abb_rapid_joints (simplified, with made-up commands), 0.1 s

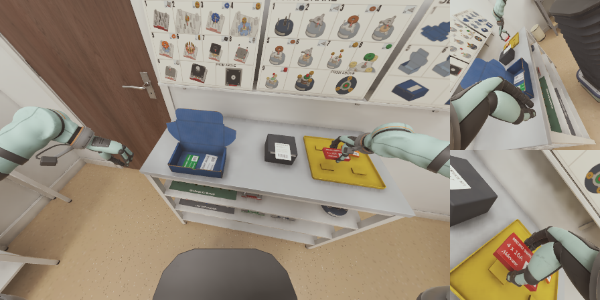R joints 36 90 -46 106 74 -53 62, 486 -433 93, 0 0 -100, 99 -12 0, 45, tips 13 9 105, 18 67 105, 3 67 105. L joints 23 77 -13 104 136 -90 -30, 410 339 138, 0 0 -100, -22 98 0, 2, tips 13 -32 104, 18 -47 106, 3 -47 105. Torso joints 285. Base. Head 0 45. Camera 116 0 550, 65 0 -76, 0 -100 0
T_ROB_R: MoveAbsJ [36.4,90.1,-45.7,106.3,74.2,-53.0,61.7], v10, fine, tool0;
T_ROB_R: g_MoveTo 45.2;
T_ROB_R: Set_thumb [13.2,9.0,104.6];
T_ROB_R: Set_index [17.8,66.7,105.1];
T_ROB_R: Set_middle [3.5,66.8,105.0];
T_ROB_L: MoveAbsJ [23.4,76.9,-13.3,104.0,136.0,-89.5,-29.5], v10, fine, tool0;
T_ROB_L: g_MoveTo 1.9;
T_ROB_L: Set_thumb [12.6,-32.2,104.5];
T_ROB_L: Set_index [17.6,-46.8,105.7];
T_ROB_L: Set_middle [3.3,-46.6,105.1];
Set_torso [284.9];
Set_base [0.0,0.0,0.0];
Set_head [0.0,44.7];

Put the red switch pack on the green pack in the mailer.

T_ROB_R: MoveAbsJ [39.2,91.6,-44.7,110.0,79.9,-54.9,56.6], v300, fine, tool0;
T_ROB_R: g_MoveTo 30.7;
T_ROB_R: Set_thumb [13.9,23.5,103.2];
T_ROB_R: Set_index [17.6,58.2,104.1];
T_ROB_R: Set_middle [3.5,60.6,103.9];
T_ROB_L: MoveAbsJ [23.4,76.9,-13.4,103.9,136.0,-89.6,-29.5], v10, fine, tool0;
T_ROB_L: g_MoveTo 2.5;
T_ROB_L: Set_thumb [12.7,-32.2,104.5];
T_ROB_L: Set_index [17.6,-46.7,105.7];
T_ROB_L: Set_middle [3.3,-46.7,105.1];
Set_base [0.0,0.1,0.0];
